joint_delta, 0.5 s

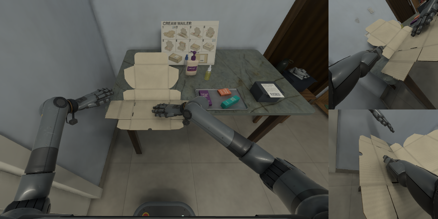R joints 26 32 -41 98 56 -52 -11, 554 -19 728, -2 19 -98, 56 82 14, 28, tips 58 103 74, 33 141 99, 6 153 101, -22 145 97. L joints 6 29 11 99 67 -62 -43, 596 339 789, 31 -22 -92, -75 54 -38, 28, tips 57 -103 74, 33 -143 96, 6 -153 101, -22 -144 97. Torso joints 582. Base. Head 0 50. Camera 124 0 1333, 65 0 -76, 0 -100 0

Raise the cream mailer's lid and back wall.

R571465493383547477466486i500502497m500492509r501491509 L504500499493500500499501i500500500m500501500r500500500 B465500500 E500499
